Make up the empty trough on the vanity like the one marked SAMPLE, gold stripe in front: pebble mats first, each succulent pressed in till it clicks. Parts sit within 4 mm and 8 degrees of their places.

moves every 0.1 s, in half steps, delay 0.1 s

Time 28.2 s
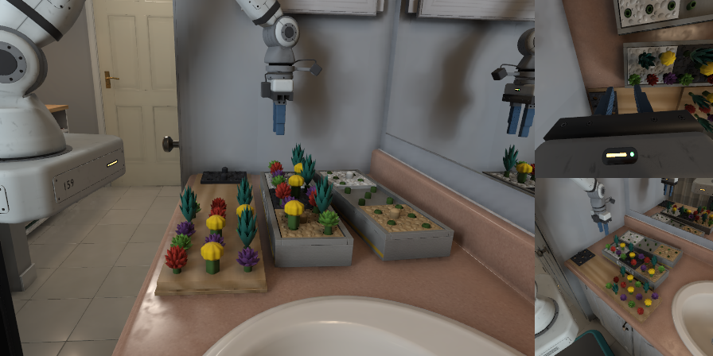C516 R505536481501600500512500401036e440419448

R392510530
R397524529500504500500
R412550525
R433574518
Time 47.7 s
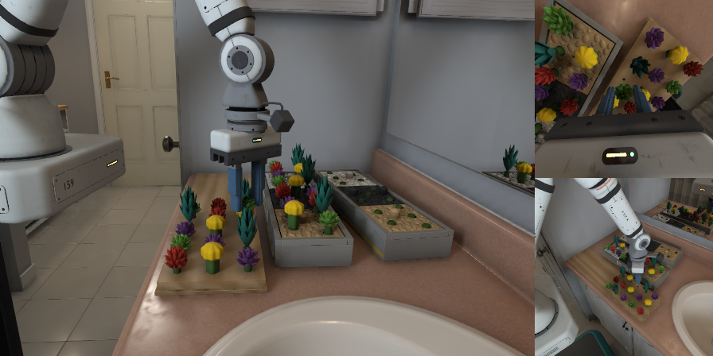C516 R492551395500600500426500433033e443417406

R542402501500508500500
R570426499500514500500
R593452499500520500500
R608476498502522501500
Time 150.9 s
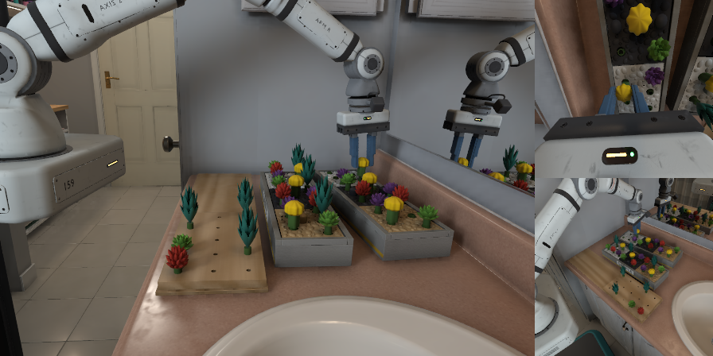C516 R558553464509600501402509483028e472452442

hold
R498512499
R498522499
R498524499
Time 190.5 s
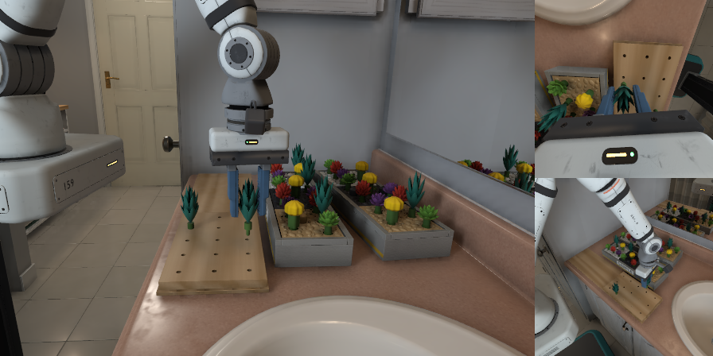C516 R493549383500600500402500479032e442417400

R521402518
R540420537500502500500
R558440553
R572466565
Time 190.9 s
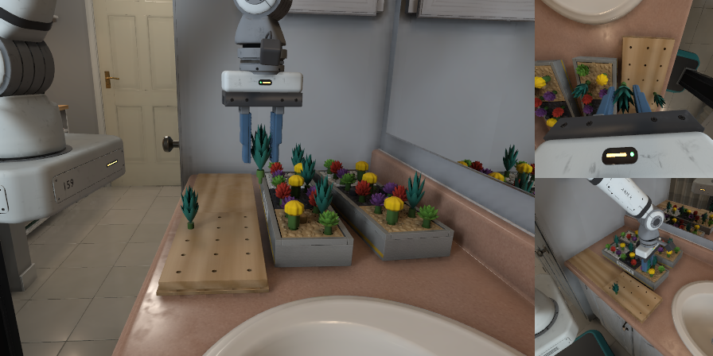C516 R499530389500600500402500480032e432410406

R577488571
R578500572
R580502571501502498500
R580502571
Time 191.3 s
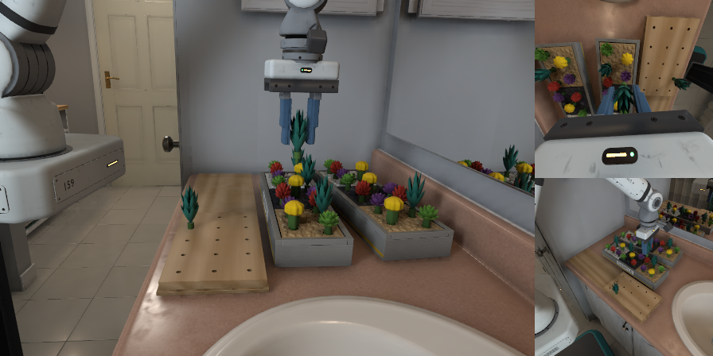C516 R515528404500600500402500480032e439413413

R578502572501502498500
R578502572
R578502572500502500500
R580502571
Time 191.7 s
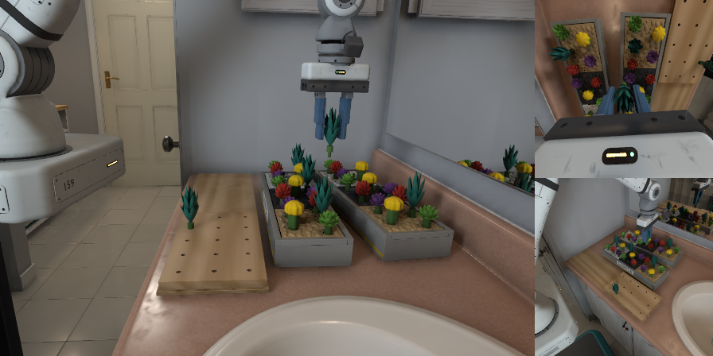C516 R533528421500600500402500482032e452423421

R581502572
R580504573
R578508572501502498500
R575524567
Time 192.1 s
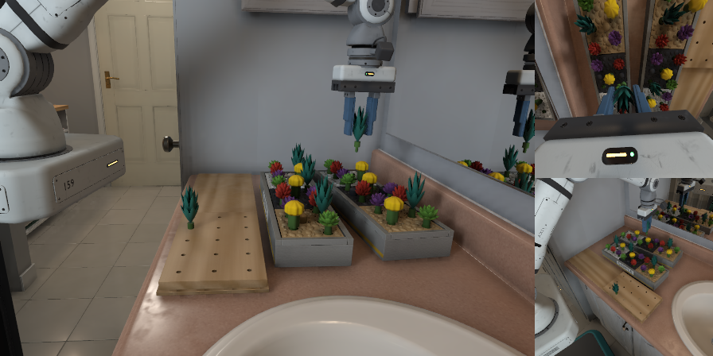C516 R548529435499600500402499482032e461432426

R567542561
R550558547
R533566529
R515560513
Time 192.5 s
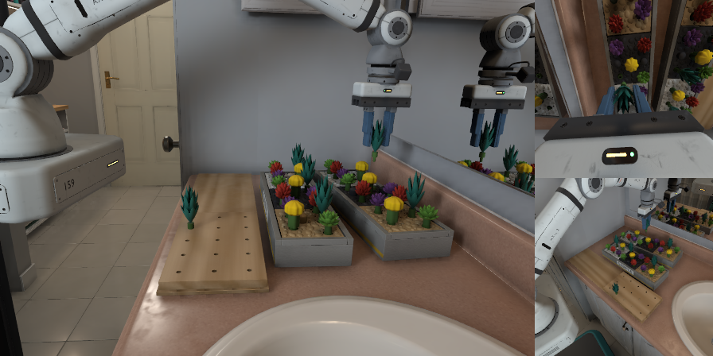C516 R560538447499600500401499483032e472448433

R506546505
R502524501
hold
hold
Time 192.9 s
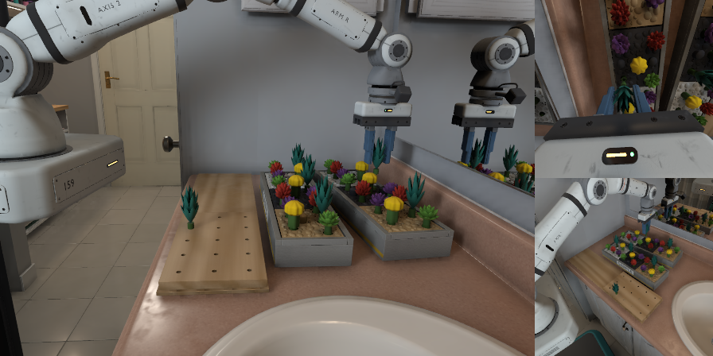C516 R562547448500600500402500483032e475455434

hold
R500512500
R500526500
R500532500
R498526499
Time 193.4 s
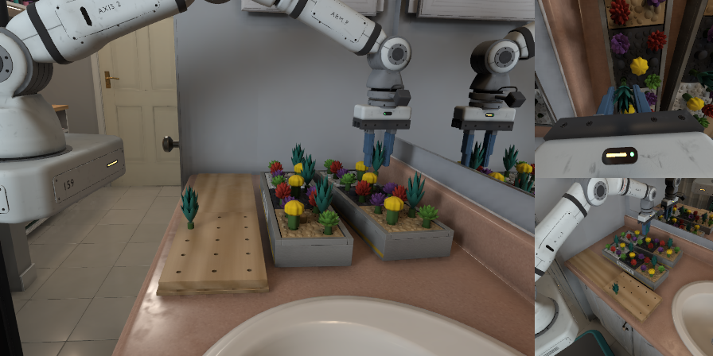C516 R562549448500600500402500483032e476456434

R498514499
hold
R500500500
hold
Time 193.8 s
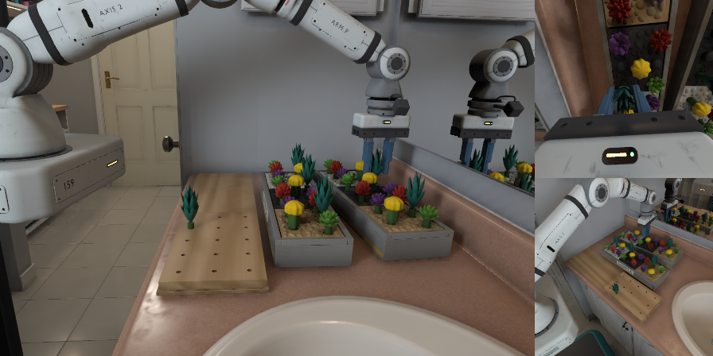C516 R562553448500600500402500483032e476458434

R500502500
R500510500
R500518500
R500520500
R500520500
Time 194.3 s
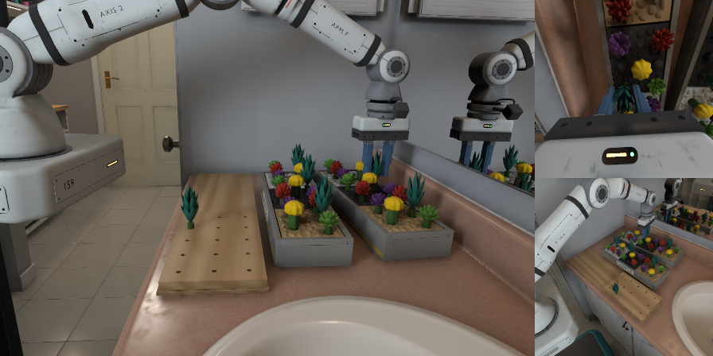C516 R562554448500600500402500483032e477459435

hold
hold
R501506498
R501496498
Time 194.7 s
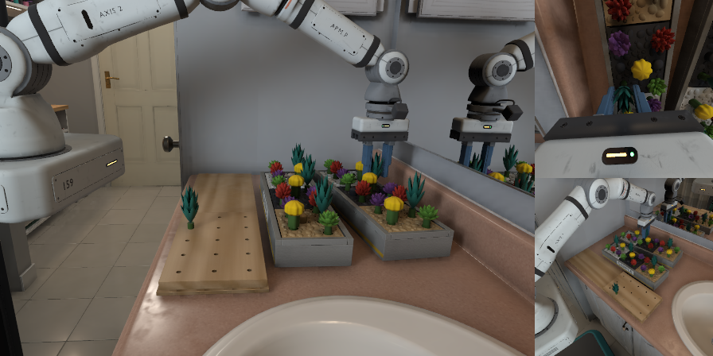C516 R561555448500600500402500483032e477459435

R501494498
hold
R501492498
hold
R500500500500500500500
hold
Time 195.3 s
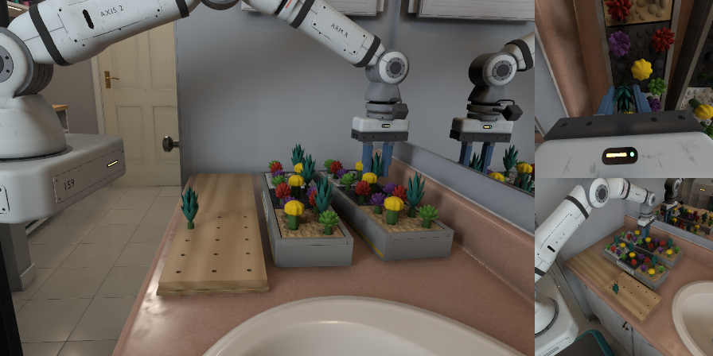C516 R561555448500600500402500483032e477459435

hold
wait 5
R500500500500500500510
hold
hold
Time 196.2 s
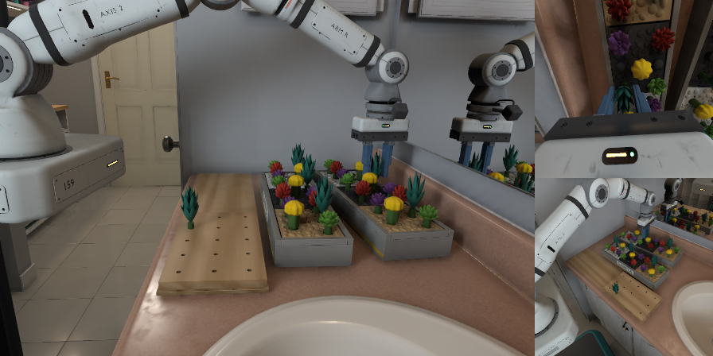C516 R561555449500600500402500483032e477459435

hold
hold
hold
R498466499
R498432499
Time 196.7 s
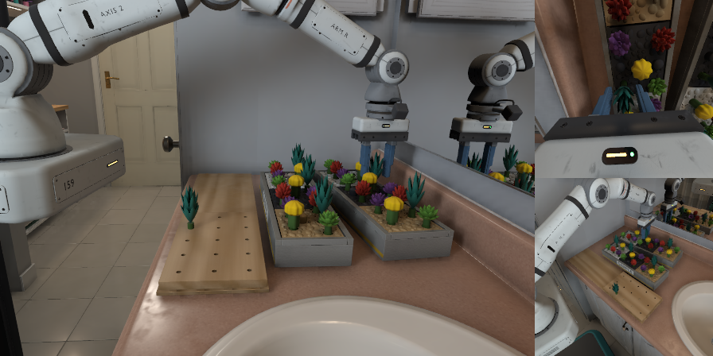C516 R562555448500600500402500483042e477459435

R494406495
R481406491
R451434479
R418470467
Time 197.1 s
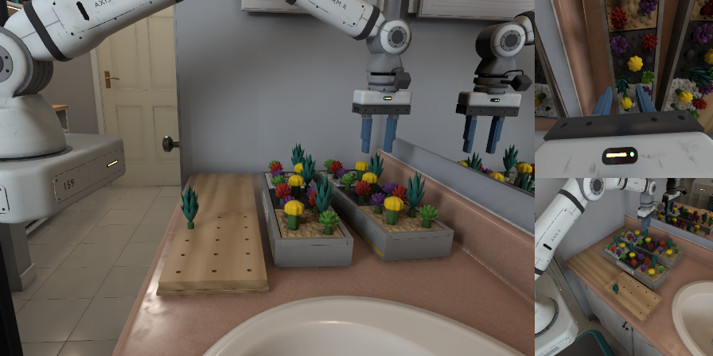C516 R560538447501600500401500483042e472449434

R401494460
R399502458
R399506458500498503500
R397506457
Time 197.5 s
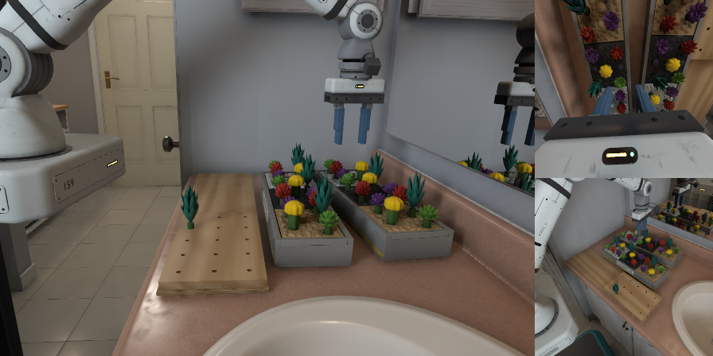C516 R542535439501600500402501483042e460431429

R399508458
R399508458
R399508458500498500500
R399506458
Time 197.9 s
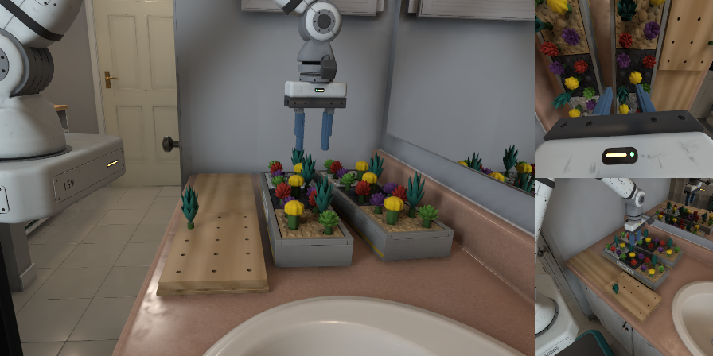C516 R520536430500600500402500482042e448419425

R399506458
R399508458
R399508458499498502500
R399506458
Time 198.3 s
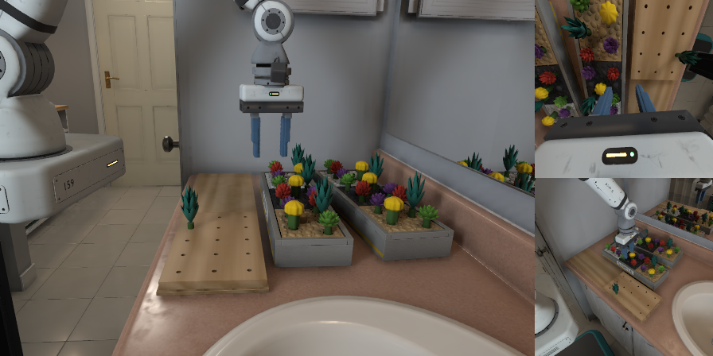C516 R499538421501600501402501481042e435411420

R399508458
R401510460
R412514465
R425520470
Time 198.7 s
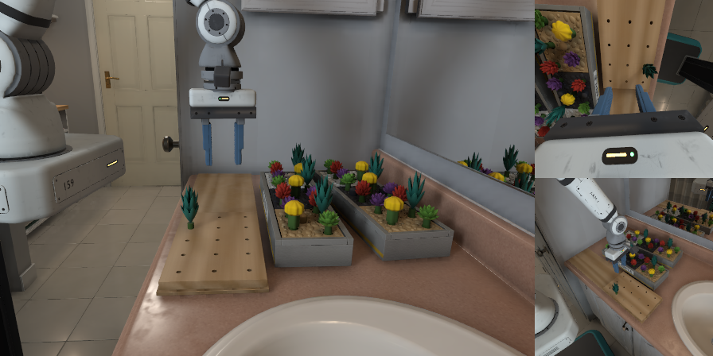C516 R478540411500600500402500480042e424405416

R447526478499498502500
R468528486
R486518492
hold
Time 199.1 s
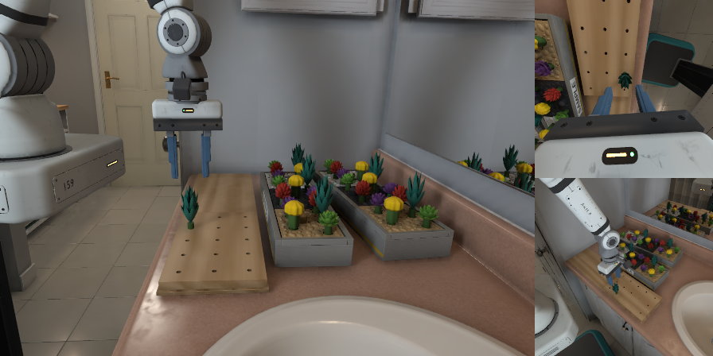C516 R467545406500600500402500479042e422404414

R500500500
hold
hold
hold
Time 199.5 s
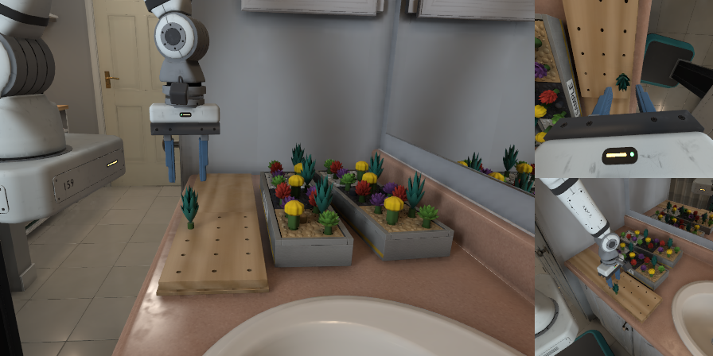C516 R466546406500600500402500479042e423405414

R502500501
R506506502
R506532502
R502562501
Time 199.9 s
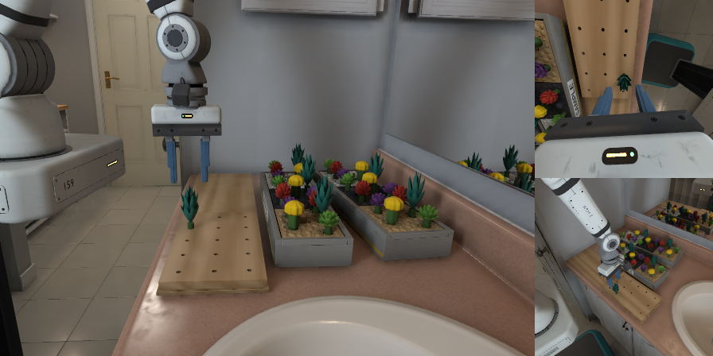C516 R467547406500600500402500479042e424405414

R500572500
R500562500
R500542500
R500524500
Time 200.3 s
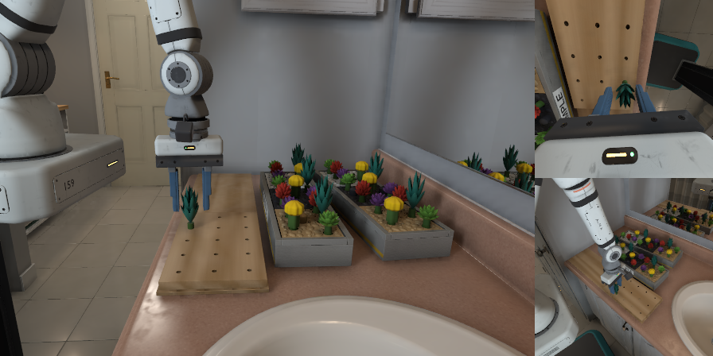C516 R467561406500600500402500479042e437412411

R500510500
hold
hold
R498500499500500500460
hold
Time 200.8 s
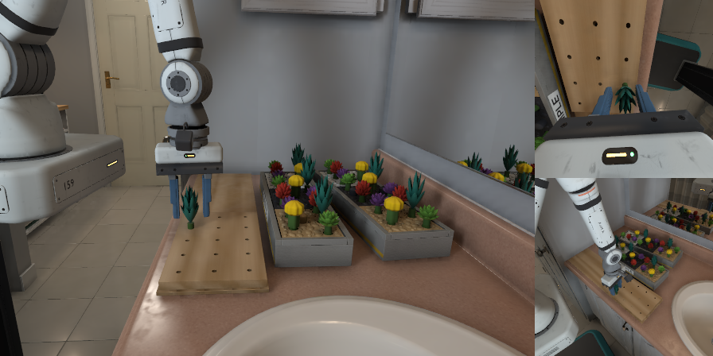C516 R467563406500600500402500479042e441415411

hold
hold
hold
hold
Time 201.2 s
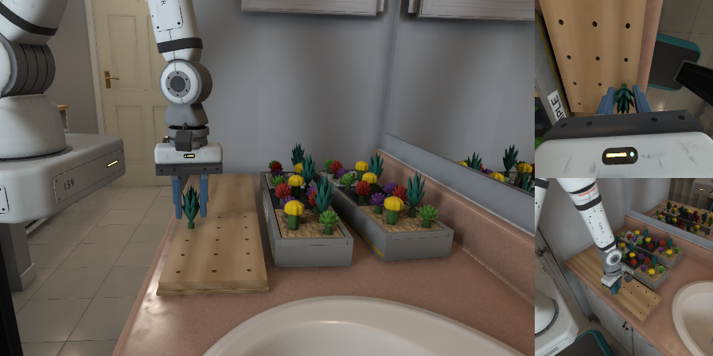C516 R467563406500600500402500479032e441415410

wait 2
R500470500
R500436500
R500408503
R504398505
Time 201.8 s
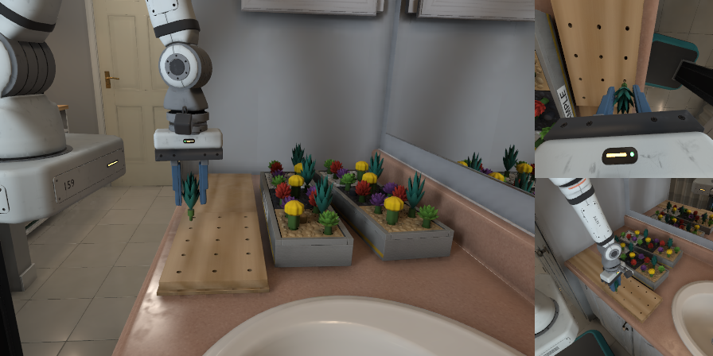C516 R467552406500600500402500479031e429408413

R518396513
R532402524
R556426541
R576452556502502501500
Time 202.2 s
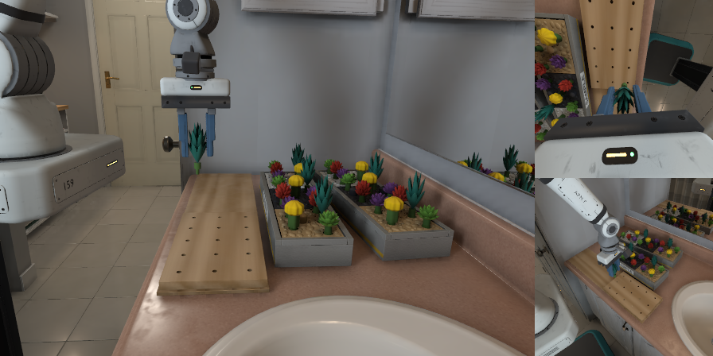C516 R471533410500600500402500479032e415402416

R587476564
R590490566
R592498567
R592500567501502498500
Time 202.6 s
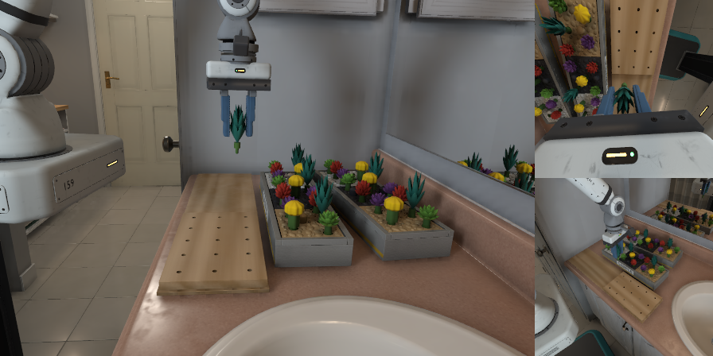C516 R489528424499600500402499480032e421404421

R591500569
R589498568
R590498566
R592498567
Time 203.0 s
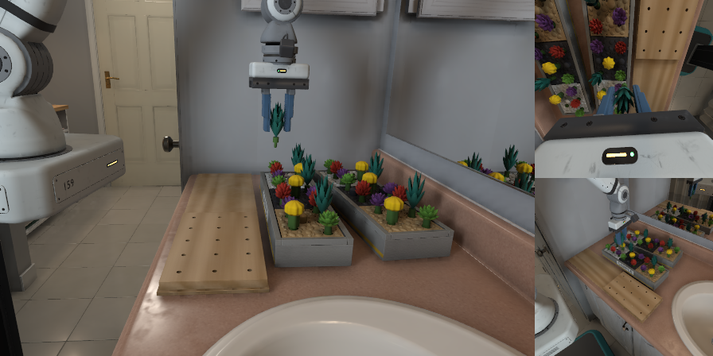C516 R510528440500600500402500481031e437412429

R591498569501502498500
R589498568
R590500566
R590500566
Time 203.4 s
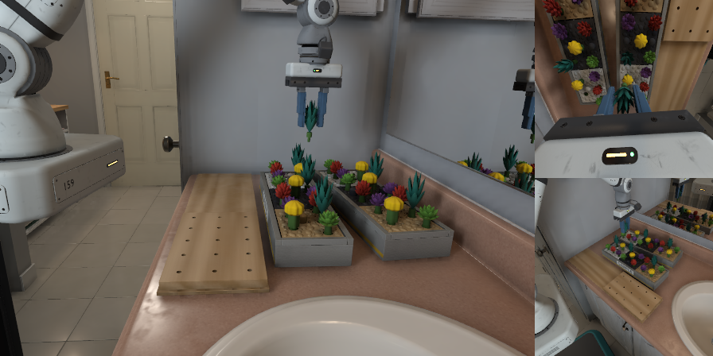C516 R527528453500600500402500482031e447420434

R591500569500502500500
R589504568
R586524563
R577546557
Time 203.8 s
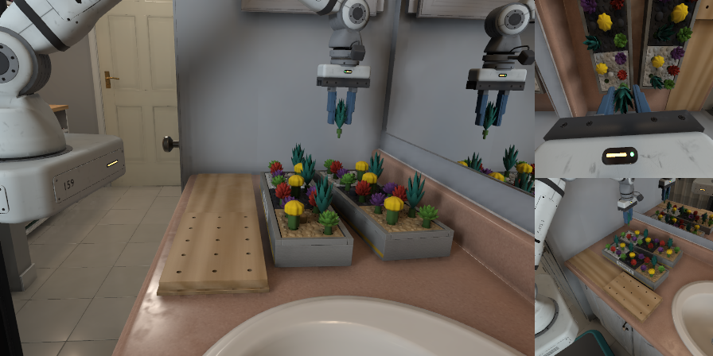C516 R545528468499600500402499483030e460434442

R556564541
R534570525
R515562511
R505548504
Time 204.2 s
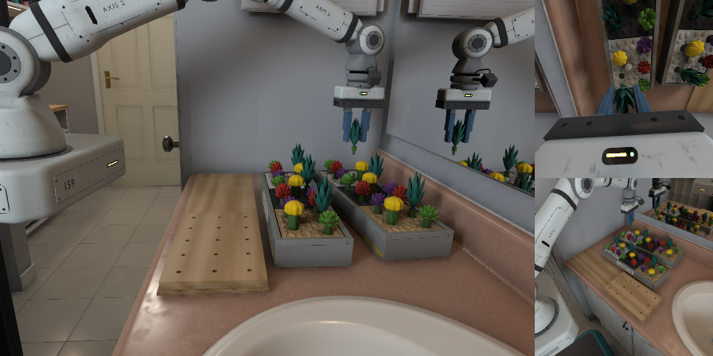C516 R555542476499600500402499483032e471453448

R502526501
hold
hold
R498500499
R498504499
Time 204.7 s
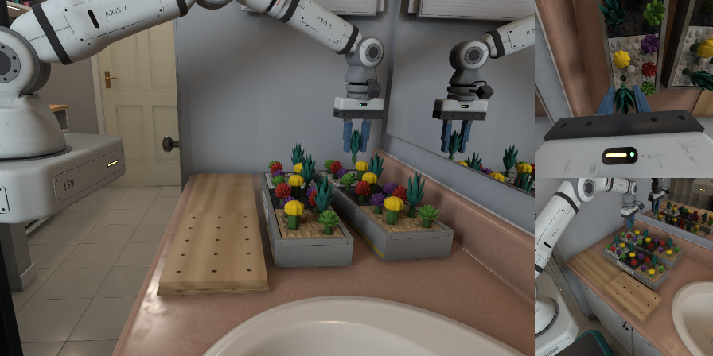C516 R556546476500600500402500483032e472457449

R498516499
R498528499
R498532499
R500524500
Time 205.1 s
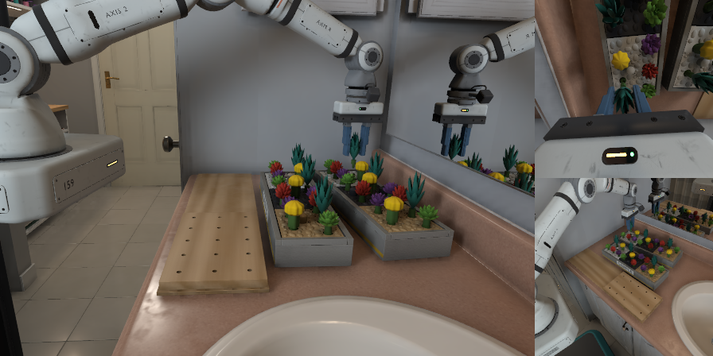C516 R556550476500600500402500483032e473458449

R497514500
hold
hold
hold
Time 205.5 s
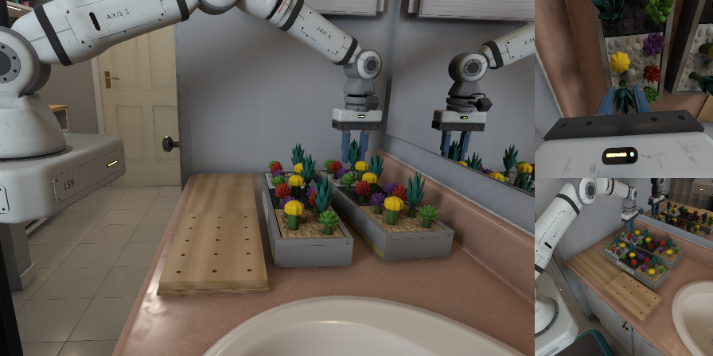C516 R555553476500600500402500483032e473459449

R500510500
R500520500
R500522500
R498520499
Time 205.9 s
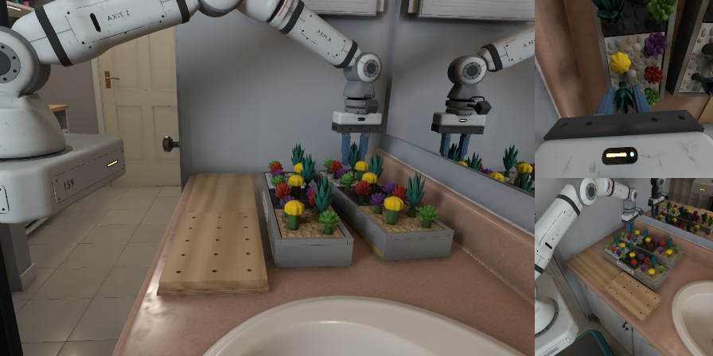C516 R556555476500600500402500483032e474460449

R498520499
R498518499
R498508499
R498496499
R498494499
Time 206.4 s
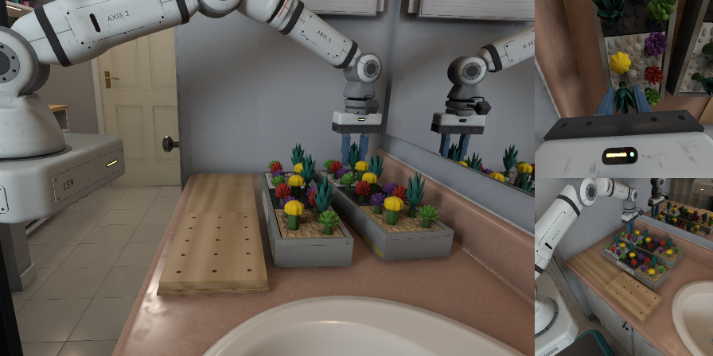C516 R556555476500600500402500483032e474461449

hold
hold
R498498499500500500500
hold
hold
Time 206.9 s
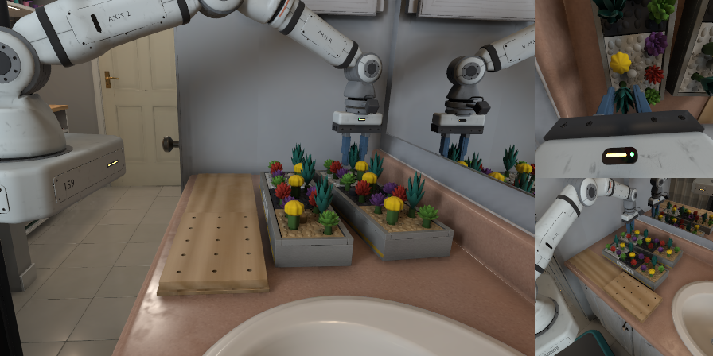C516 R556555476499600500402499483032e474461449

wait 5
R500498500500500500510
hold
hold
hold
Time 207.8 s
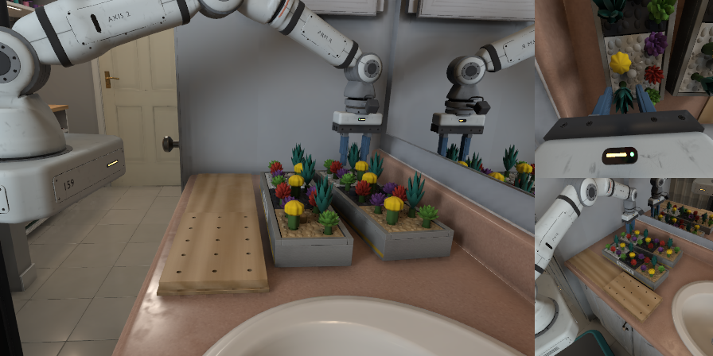C516 R556555476499600500402499483042e474461449

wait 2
R498468499500500497500
R498432499500502497528
R498402499
R494396498
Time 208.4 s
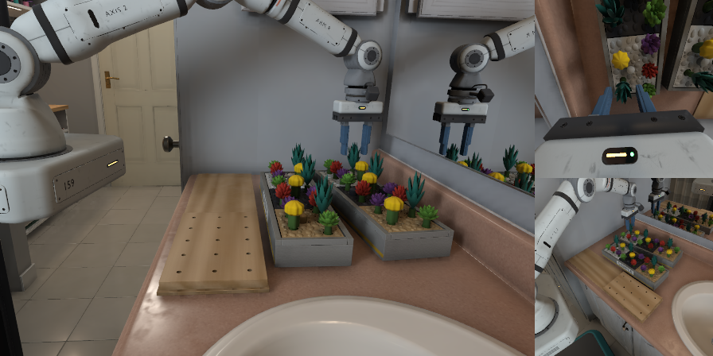C516 R555546476500600500401500483047e472456449

R480396493
R459402488
R443422483
R437448481
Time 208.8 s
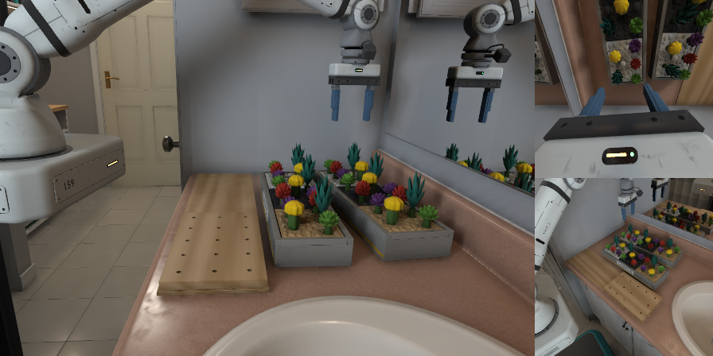C516 R550525474501600500401501484070e466443446

R443470483
R455482487
R474492491
hold
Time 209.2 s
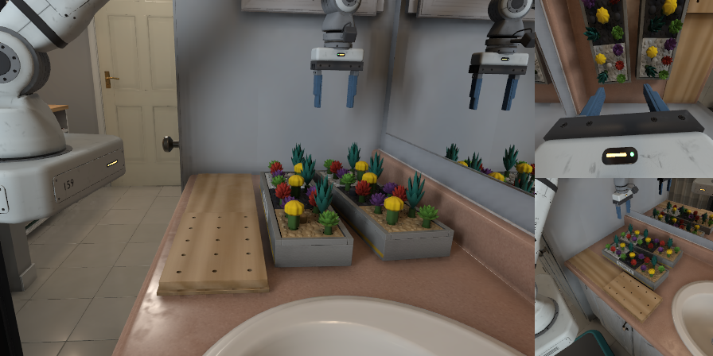C516 R539519471501600500401501484070e456430443

R500500500
hold
hold
hold
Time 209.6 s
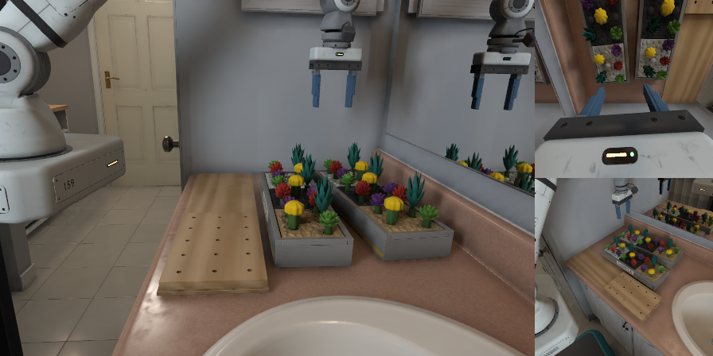C516 R539519471500600500401500484070e455429443

hold
hold
hold
hold
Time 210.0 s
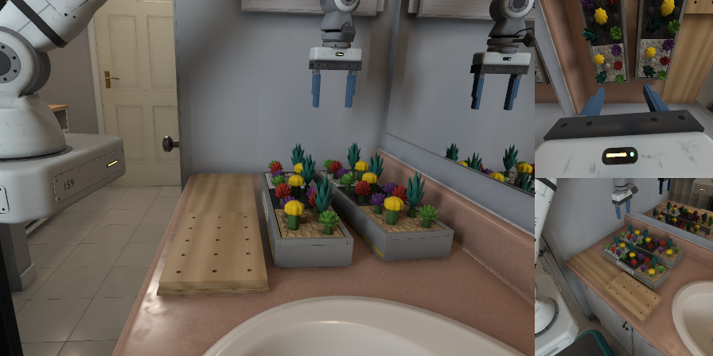C516 R539519471500600500401500484070e455429443

hold
hold
hold
hold
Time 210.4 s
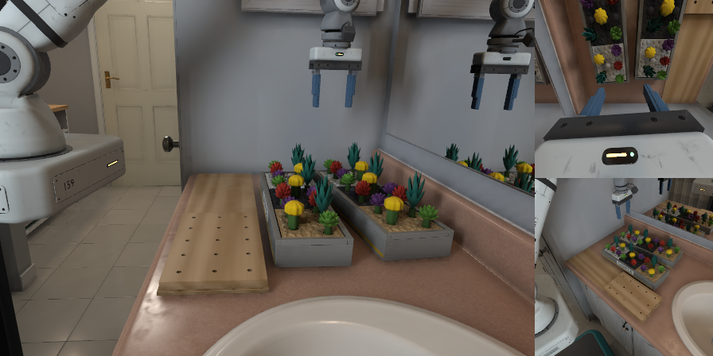C516 R539519471500600500401500484070e455429443

done
